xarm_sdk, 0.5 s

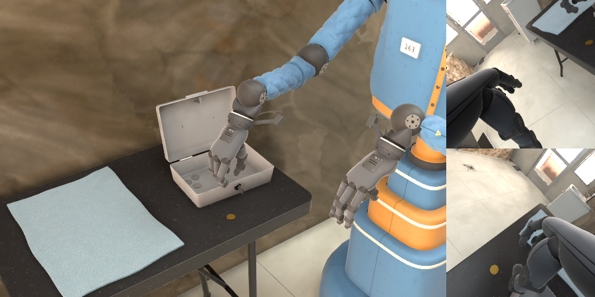R 696 -104 120, 0 0 -100, 97 26 0, 20, tips 17 21 108, 26 71 109, 6 44 75, -13 40 67. L 542 171 146, 0 0 -100, -100 0 0, 96, tips 17 13 122, 29 -106 123, 6 -107 125, -18 -107 121. Camera 1315 779 895, -48 -70 -54, -82 57 -1
right.set_servo_cartesian([695.6, -104.1, 119.9, -179.9, 0.1, 105.0])
right.set_gripper_position(177)
right.move_thumb(17.4, 21.0, 108.1)
right.move_index(26.2, 71.4, 108.9)
right.move_middle(5.6, 43.6, 75.0)
right.move_ring(-13.1, 40.0, 67.0)
left.set_servo_cartesian([541.6, 171.5, 145.9, 179.9, 0.0, -90.0])
left.set_gripper_position(850)
left.move_thumb(16.9, 12.6, 122.0)
left.move_index(29.1, -106.0, 123.5)
left.move_middle(5.6, -106.9, 124.6)
left.move_ring(-18.0, -107.0, 121.0)

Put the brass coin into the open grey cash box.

right.set_servo_cartesian([695.6, -104.4, 76.4, -179.9, 0.1, 105.0])
right.set_gripper_position(179)
right.move_thumb(17.5, 20.0, 107.5)
right.move_index(26.1, 71.4, 109.0)
right.move_middle(5.6, 43.5, 74.4)
right.move_ring(-13.1, 40.5, 66.7)
left.set_servo_cartesian([540.9, 171.3, 102.4, 179.9, 0.1, -90.0])
